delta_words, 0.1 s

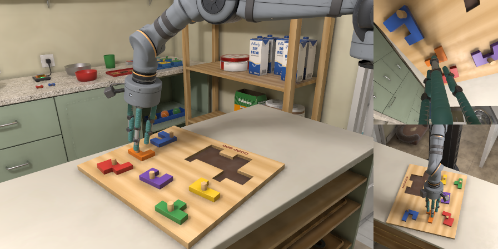R -162 362 781, -20 97 14, 83 24 -50, 40. Camera 433, -1 37 93, 100 4 0

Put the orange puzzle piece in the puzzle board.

R left 1 down 6 away 3 tipaway 0 close 19
